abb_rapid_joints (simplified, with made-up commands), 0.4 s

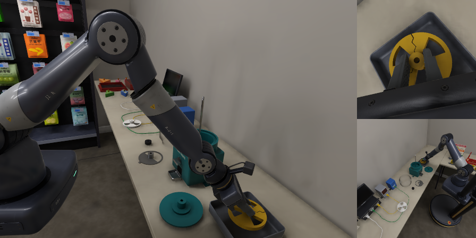R joints 5 60 80 -1 -3 1, 705 -53 64, 68 -6 -73, -9 -100 -1, 25. Torso joints 590. Camera 439 -480 518, 10 92 -39, 99 -9 5
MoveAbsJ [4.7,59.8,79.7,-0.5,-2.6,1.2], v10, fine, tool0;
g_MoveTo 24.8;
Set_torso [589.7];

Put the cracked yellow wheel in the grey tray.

MoveAbsJ [4.9,63.5,78.7,-0.8,-5.2,1.4], v80, fine, tool0;
g_MoveTo 14.9;
